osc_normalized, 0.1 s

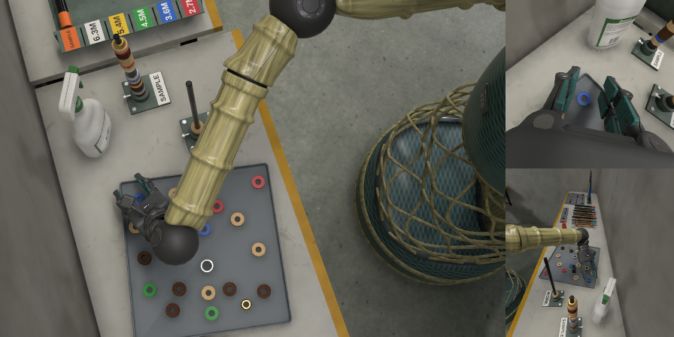R 882 202 61, 50 -50 -71, -71 -71 0, 44. Camera 642 452 1371, -1 -24 -97, -100 -8 2

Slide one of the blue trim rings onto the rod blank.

[0.001, 0.000, -0.020, 0.000, 0.000, 0.000, 0.22]
